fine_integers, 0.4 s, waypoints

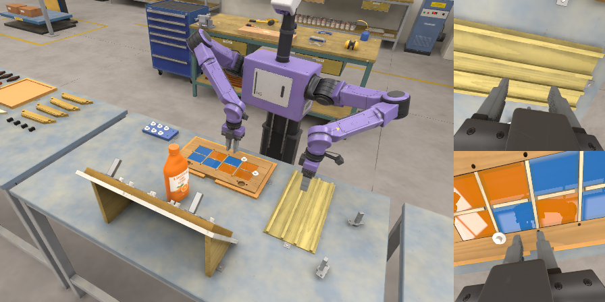R 399 -28 66, 1 0 -100, 14 -99 0, 25. L 440 351 108, 0 0 -100, -99 -14 0, 67. Base. Camera 1292 537 865, -66 -44 -61, -58 82 4
39855,-2754,6642,-31302,-2222,-199,2507,44037,35066,10760,23724,-20574,0,6666,0,0,0

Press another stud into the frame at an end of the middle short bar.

42774,-18828,6717,-31339,-2215,-159,2507,44049,35056,10771,23732,-20582,-14,6666,-2,0,-4
